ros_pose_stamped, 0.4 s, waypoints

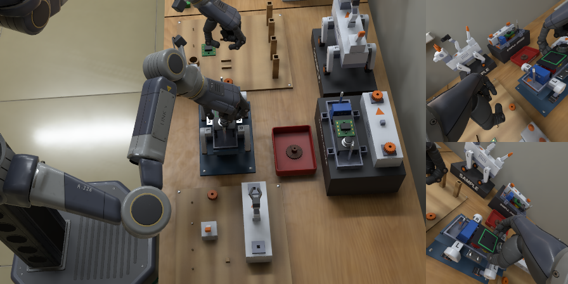R 521 40 131, 0 0 -100, 100 2 0, 44, tips 15 15 125, 23 73 125, 6 74 125, -10 41 59, -22 41 54. L 528 246 127, -6 -22 -97, -97 26 0, 11, tips 17 -28 106, 18 -65 108, 6 -43 74, -10 -40 66, -21 -39 59. Base. Camera 544 -688 1181, -4 53 -85, 100 -3 -7
right_pose: {position: {x: 0.5206, y: 0.0396, z: 0.1313}, orientation: {x: 0.700, y: 0.714, z: -0.001, w: 0.002}}
right_gripper: {position: 0.0435}
right_thumb: {thumb_x: 0.0147, thumb_y: 0.0147, thumb_z: 0.1247}
right_index: {index_x: 0.0234, index_y: 0.0730, index_z: 0.1252}
right_middle: {middle_x: 0.0062, middle_y: 0.0735, middle_z: 0.1252}
right_ring: {ring_x: -0.0098, ring_y: 0.0415, ring_z: 0.0588}
right_little: {little_x: -0.0217, little_y: 0.0411, little_z: 0.0537}
left_pose: {position: {x: 0.5282, y: 0.2460, z: 0.1273}, orientation: {x: 0.606, y: -0.788, z: 0.070, w: 0.089}}
left_gripper: {position: 0.0109}
left_thumb: {thumb_x: 0.0171, thumb_y: -0.0284, thumb_z: 0.1064}
left_index: {index_x: 0.0176, index_y: -0.0655, index_z: 0.1077}
left_middle: {middle_x: 0.0060, middle_y: -0.0431, middle_z: 0.0742}
left_ring: {ring_x: -0.0097, ring_y: -0.0399, ring_z: 0.0661}
left_little: {little_x: -0.0214, little_y: -0.0392, little_z: 0.0593}
base: {forward: 0.0000, left: 0.0000, turn_left: 0.000}

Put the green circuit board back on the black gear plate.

right_pose: {position: {x: 0.5203, y: 0.0388, z: 0.1240}, orientation: {x: 0.700, y: 0.714, z: 0.000, w: 0.002}}
right_gripper: {position: 0.0289}
right_thumb: {thumb_x: 0.0151, thumb_y: 0.0213, thumb_z: 0.1243}
right_index: {index_x: 0.0230, index_y: 0.0694, index_z: 0.1246}
right_middle: {middle_x: 0.0062, middle_y: 0.0717, middle_z: 0.1245}
right_ring: {ring_x: -0.0099, ring_y: 0.0413, ring_z: 0.0594}
right_little: {little_x: -0.0213, little_y: 0.0411, little_z: 0.0538}
left_pose: {position: {x: 0.5282, y: 0.2460, z: 0.1274}, orientation: {x: 0.606, y: -0.788, z: 0.071, w: 0.089}}
left_thumb: {thumb_x: 0.0170, thumb_y: -0.0282, thumb_z: 0.1065}
left_index: {index_x: 0.0170, index_y: -0.0656, index_z: 0.1080}
left_middle: {middle_x: 0.0057, middle_y: -0.0433, middle_z: 0.0742}
left_ring: {ring_x: -0.0097, ring_y: -0.0400, ring_z: 0.0661}
left_little: {little_x: -0.0212, little_y: -0.0391, little_z: 0.0595}
base: {forward: 0.0001, left: 0.0000, turn_left: 0.000}
